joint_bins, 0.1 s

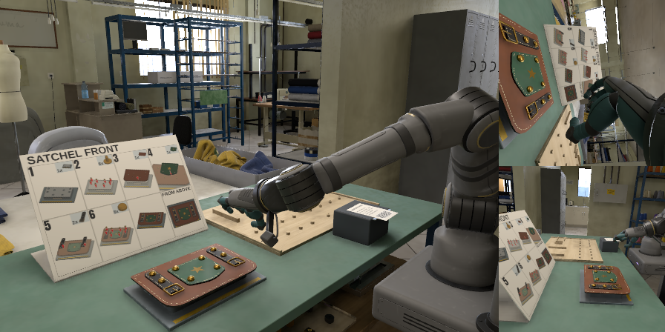R joints -109 35 -49 93 -48 56 69, 376 374 153, 46 -44 -77, 88 32 35, 28, tips 13 11 91, 13 67 91, 5 37 62. Torso joints 506. Base. Camera -171 876 450, 70 -67 -24, -69 -72 -1

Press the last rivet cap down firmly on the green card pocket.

128 128 128 128 128 128 128 90 128 128 128 128 128 128 128 128 128 128 128 128 128
